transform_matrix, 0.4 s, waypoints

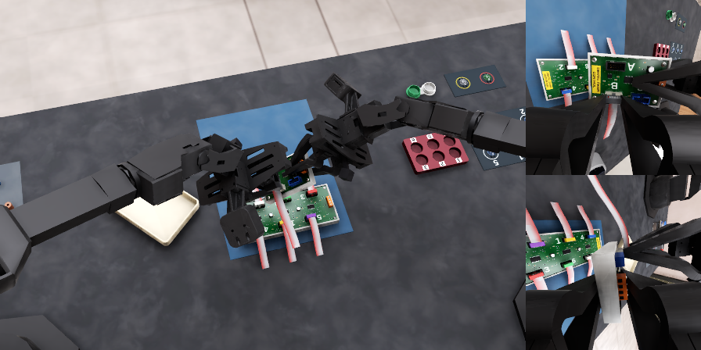R 319 -1 148, -5 75 -66, -6 66 75, 17. L 289 37 147, 8 -58 -81, 6 -81 58, 16. Camera -100 137 959, 45 -9 -89, -12 -99 4
right matrix: -0.997 -0.060 -0.046 0.319 -0.074 0.661 0.747 -0.001 -0.014 0.748 -0.663 0.148; gripper: 0.017
left matrix: 0.995 0.056 0.083 0.289 0.094 -0.809 -0.580 0.037 0.035 0.585 -0.810 0.147; gripper: 0.016

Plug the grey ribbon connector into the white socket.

right matrix: -0.998 -0.031 -0.059 0.312 -0.065 0.647 0.759 0.005 0.015 0.762 -0.648 0.152; gripper: 0.012
left matrix: 0.997 0.057 0.051 0.282 0.076 -0.842 -0.534 0.044 0.013 0.536 -0.844 0.156; gripper: 0.012
